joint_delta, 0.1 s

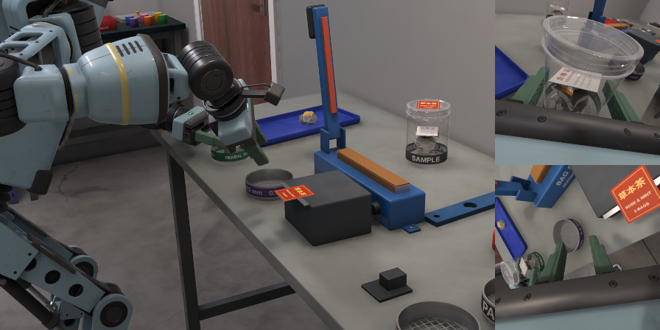R joints 125 135 -98 126 -77 57 24, 274 -543 132, 57 19 -80, -46 -73 -50, 35. L joints 83 -1 -101 99 -24 -46 -97, 388 -258 54, 51 -84 -20, -85 -52 1, 81. Torso joints 380. Base. Camera -311 -1431 527, 49 79 -37, 83 -55 -6

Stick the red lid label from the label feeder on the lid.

R520535481430579502569500 L502500501501502499499494 T499 B500500500
